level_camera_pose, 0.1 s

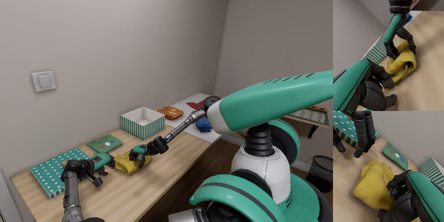R -126 626 727, -16 98 12, -77 -20 61, 41, tips 15 19 124, 21 75 125, 4 75 125, -13 75 122, -27 77 110. L -243 604 648, 8 90 42, -46 41 -79, 21, tips 15 -28 124, 21 -65 125, 4 -65 125, -12 -65 122, -28 -67 109. Base. Camera 648, 2 41 91, 100 -5 0
R468656432484598512423480561041t500500500i500500500m500500500r500500500l500500500 L439651412508590542454541421021t500500500i500500500m500500500r500500500l500500500 B500500500

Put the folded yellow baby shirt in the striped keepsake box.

R468657432486598511423482561041 L439651412508590542454541421022t501500500
